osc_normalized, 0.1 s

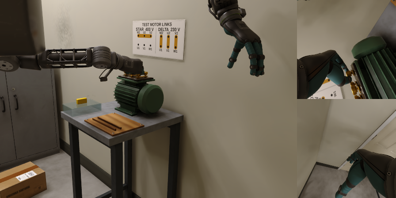R 629 -68 277, 3 3 -100, -7 -100 -3, 96, tips 15 -12 123, 21 106 124, 4 106 125, -13 107 122. L 525 443 190, 60 71 -36, -76 64 -1, 8, tips 15 -30 124, 16 -60 126, 6 -45 62, -10 -43 56. Base. Camera 31 -580 370, 46 85 -26, 88 -47 2

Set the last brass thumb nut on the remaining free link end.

[0.000, 0.000, 0.000, 0.000, 0.000, 0.000, -1.00, 0.000, 0.000, 0.000, 0.000, 0.000, 0.000, 0.000, 0.000, 0.000, 0.000, 0.000, 0.000, 0.002, 0.001, -0.009, 0.000, 0.000, 0.000, 1.00, 0.000, 0.000, 0.000, 0.000, 0.000, 0.000, 0.000, 0.000, 0.000, 0.000, 0.000, 0.000, 0.000, 0.000, 0.000]
